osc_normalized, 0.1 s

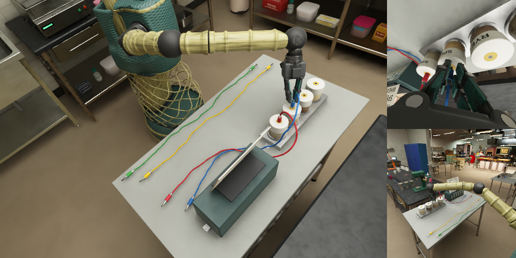R 1010 -285 158, 23 -42 -88, 87 50 -1, 14. Camera 1136 -1063 968, -41 45 -79, 85 51 -15

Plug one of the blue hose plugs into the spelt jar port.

[0.002, -0.005, -0.013, 0.000, 0.000, 0.000, 1.00]
